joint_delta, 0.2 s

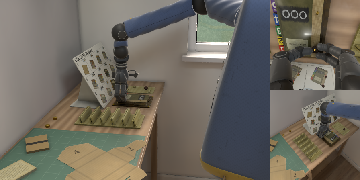R joints 99 48 -116 92 -71 5 22, 804 -402 27, 0 0 -100, -37 93 0, 10, tips 0 -19 158, 15 14 160, -15 13 160. Torso joints 670. Base. Camera -86 861 654, 51 -79 -35, -85 -53 -2

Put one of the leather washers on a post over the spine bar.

R500500500500500500500490t500504498i500496498m500496498 B500500500
